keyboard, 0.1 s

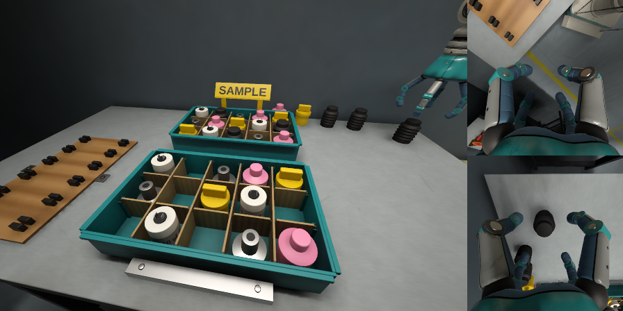R 523 177 456, 0 100 -1, -81 -1 -58, 89, tips 0 -51 123, 51 0 123, 0 51 123, -51 0 123. L -459 84 60, 0 100 1, 99 0 -12, 56, tips 0 35 123, 35 0 123, 0 -34 123, -35 0 123. Base. Head -23 37. Camera 282, 0 60 80, 100 0 0

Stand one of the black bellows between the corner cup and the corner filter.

-
